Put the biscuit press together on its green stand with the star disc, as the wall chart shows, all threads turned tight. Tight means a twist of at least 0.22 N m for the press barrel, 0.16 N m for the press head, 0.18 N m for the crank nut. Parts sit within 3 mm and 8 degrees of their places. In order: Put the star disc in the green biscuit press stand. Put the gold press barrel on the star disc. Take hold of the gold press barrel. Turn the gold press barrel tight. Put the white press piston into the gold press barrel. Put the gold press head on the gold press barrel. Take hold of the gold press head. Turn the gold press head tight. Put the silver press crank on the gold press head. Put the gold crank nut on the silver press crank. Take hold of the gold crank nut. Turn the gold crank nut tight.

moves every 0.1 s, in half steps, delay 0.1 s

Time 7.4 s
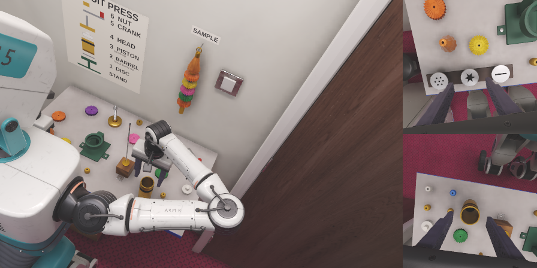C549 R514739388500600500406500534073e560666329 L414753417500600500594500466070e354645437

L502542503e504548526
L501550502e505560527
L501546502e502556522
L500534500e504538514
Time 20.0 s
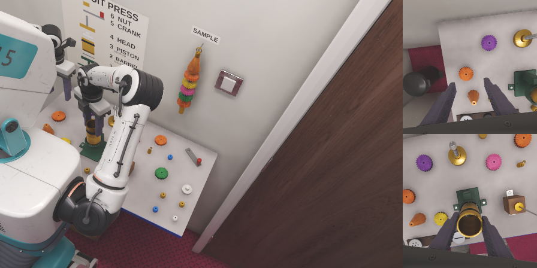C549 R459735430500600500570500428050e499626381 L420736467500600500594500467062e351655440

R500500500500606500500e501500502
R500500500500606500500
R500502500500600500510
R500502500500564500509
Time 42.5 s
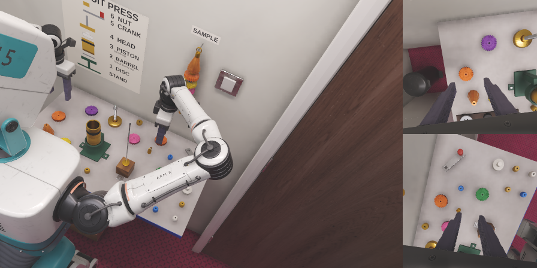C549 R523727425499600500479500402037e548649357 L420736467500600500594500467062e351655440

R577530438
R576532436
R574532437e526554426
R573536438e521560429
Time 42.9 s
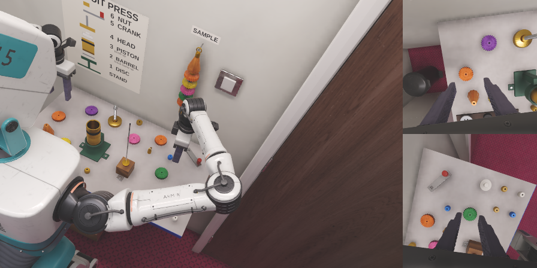C549 R538733413499600501479500402037e557660340 L420736467500600500594500467062e351655441

R570548442e512550435
R560558448e507544445
R539558468e504536467
R519552484
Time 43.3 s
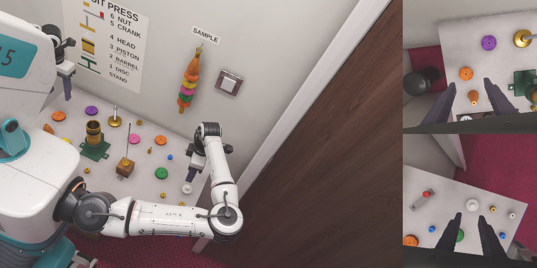C549 R554745399499600500479500402037e560672325 L420736467500600500594500467062e351655441

R507538496
R502522499
R500510500
hold
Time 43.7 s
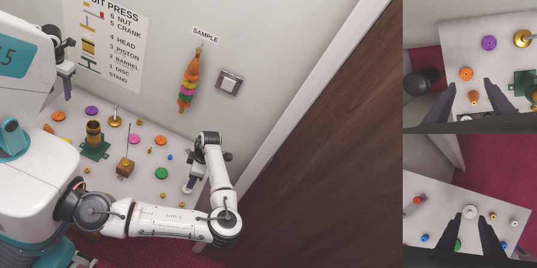C549 R555752398499600500479500402037e561675324 L420736467500600500594500467062e351655441

hold
hold
R498518501
R497538499
R497546499
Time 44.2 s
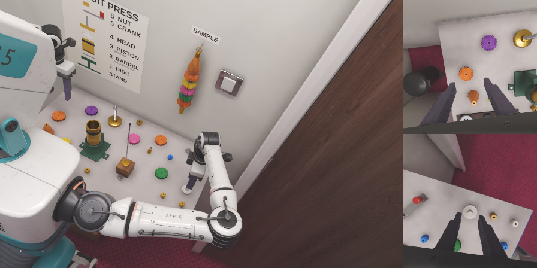C549 R555754398500600500479500402037e561675324 L420736467500600500594500467062e351655441

R498540501
R500528500
R500518500499500498470e501508502
Re501510502
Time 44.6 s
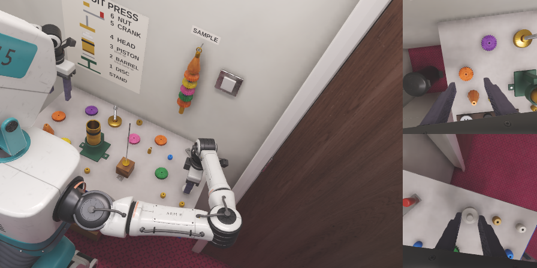C549 R555762398499600500479500402037e561676326 L420736467500600500594500467062e351655441

hold
hold
hold
hold
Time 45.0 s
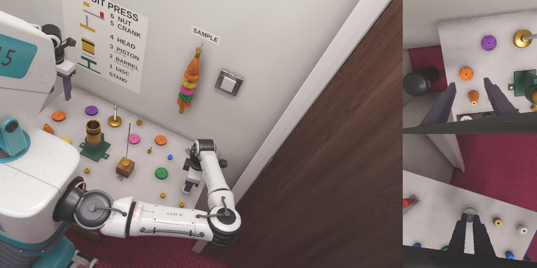C549 R555763398500600500479500402014e561678326 L420736467500600500594500467062e351655440

hold
R500476500
R498448501500498500500
R488422507500492500500
R474410515500484500500
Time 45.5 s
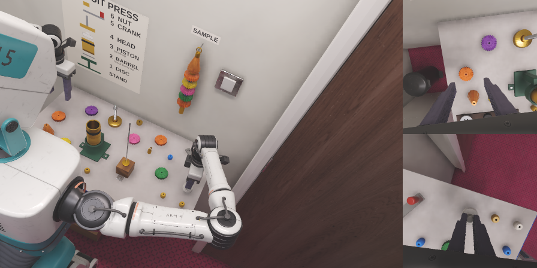C549 R554756399500600500481500402014e561677325 L420736467500600500594500467062e351655441

R454414528500474500500
R435428536498468501500e497464546
R423444543498466501500e494460560
R418454546500466500500e490462564
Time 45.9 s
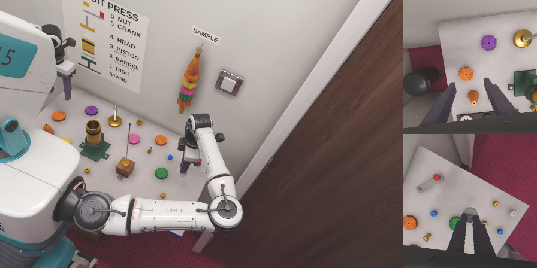C549 R545740404500600500498500400014e560671330 L420736467500600500594500467062e351655441

R415458548501466502500e484462568
R413460550501468502500
R414462547501468502500
R412462543500466500500
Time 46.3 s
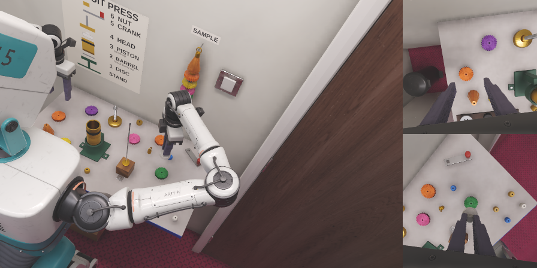C549 R524729416500600500526500403014e557663346 L420736467500600500594500467062e351655441

R409462538500466500500
R408462534501466502500e461466563
R405462529501466502500
R404460522501468502500
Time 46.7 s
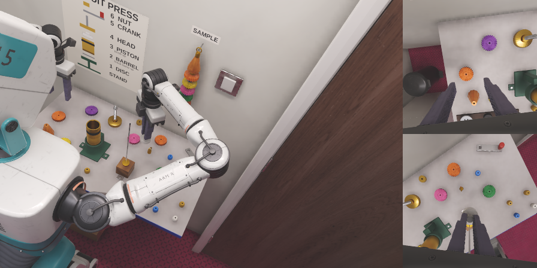C549 R507722423501600500547499412014e549656361 L420736467500600500594500467062e351655441

R403462516500468500500
R403462513500466500500
R402462515501466502500
R402464515499466503500
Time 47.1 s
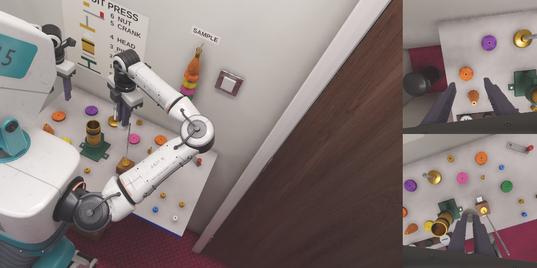C549 R483712427501600500571499429014e538649374 L420736467500600500594500467062e351655440

R400476513500466500500
R404492511500468500500e433486544
R432518508501468502500e457500533
R464536505501468502500
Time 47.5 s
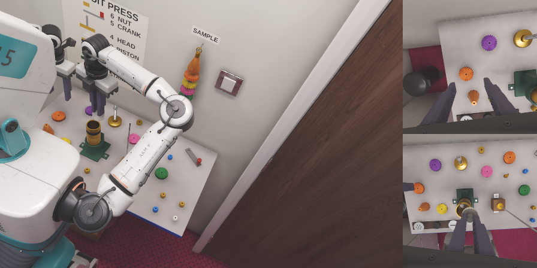C549 R462709430501600499586499449014e523645385 L420736467500600500594500467062e351655441

R488536503501476502500
R498524501501486502500
R502512499
hold
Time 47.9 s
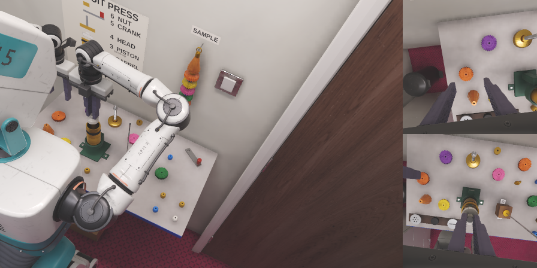C549 R459715430500600500593500463014e521649388 L420736467500600500594500467062e351655441

hold
hold
R501520502
R501540502
R501546502
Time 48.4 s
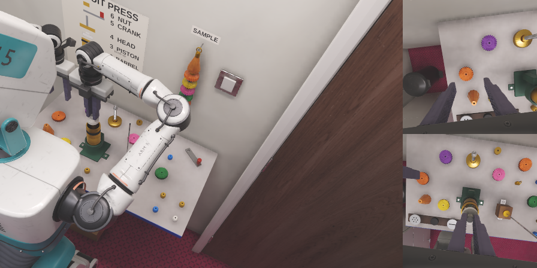C549 R459716430500600500593500463014e522649389 L420736467500600500594500467062e351655441

R500542500
R500530500
R500518500500498500514
R500508500
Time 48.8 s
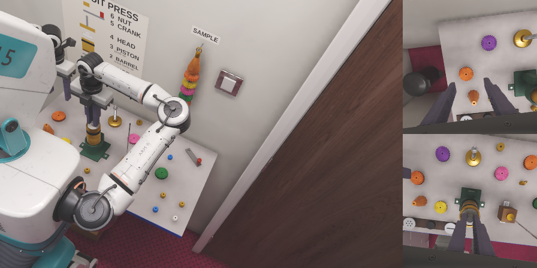C549 R459726430500600500593500463014e523653390 L420736467500600500594500467062e351655441

hold
hold
hold
hold
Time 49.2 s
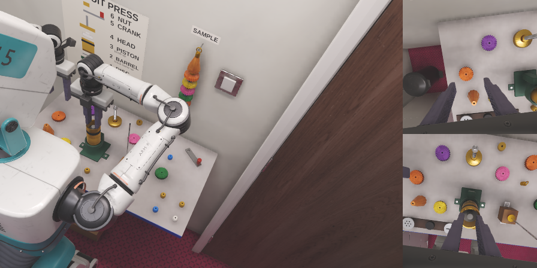C549 R459727430500600500593500464028e523654390 L420736467500600500594500467062e351655441

hold
hold
R500474500
R503446501500498500514 L504500500500500500514
R518426499500494500500 L522498501500496500500
